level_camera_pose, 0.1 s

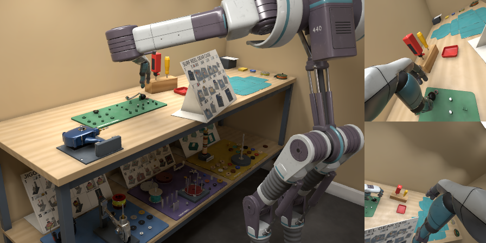R 166 18 1770, 0 100 0, -44 0 90, 119, tips 21 -14 152, 30 130 154, 6 130 155. L -185 479 1749, 2 100 0, -9 1 -100, 59, tips 22 -18 153, 33 -98 155, 9 -97 155. Base. Camera 584, 1 37 93, 100 -3 0
R541504692500600500456500590119t500500500i500500500m500500500 L454620687502600500491501400059t500500500i500500500m500500500 B500500500

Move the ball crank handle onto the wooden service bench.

L453620688501600501504501400060t500501501
